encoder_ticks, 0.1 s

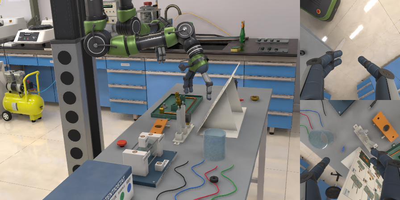R joints -6 -7 107 -31 -75 -126, 465 -232 209, 0 0 -100, -70 72 0, 100, tips 0 -59 145, 12 58 147, -12 57 147. L joints 68 -3 93 -33 -66 -123, 182 619 150, 0 0 -100, -47 88 0, 38, tips 0 29 145, 12 -27 146, -12 -27 147. Torso joints 799. Base. Camera 541 -1614 651, -18 93 -32, 98 17 -5
1975,1972,3264,1690,1190,610,100,0,-59,145,12,58,147,-12,57,147,2823,2015,3108,1676,1301,648,38,0,29,145,12,-27,146,-12,-27,147,799,0,0,2048

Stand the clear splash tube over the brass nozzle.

2087,2019,3236,1748,1239,479,100,0,-59,146,12,58,147,-12,58,147,2823,2015,3108,1676,1301,648,38,0,29,145,12,-26,146,-12,-27,147,799,0,0,2048
